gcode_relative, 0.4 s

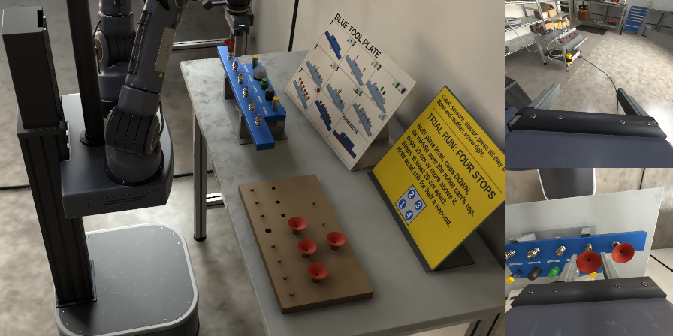R 405 154 151, 0 0 -100, 1 100 0, 43. L -169 476 296, -86 -32 -41, -35 94 0, 110. Base. Camera -10 -1421 1102, 23 72 -66, 97 -25 6

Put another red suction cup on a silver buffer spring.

T1 G91 G1 X-0.2 Y-1.1 Z-3.1 A0.0 B0.0 C0.0 S30.0
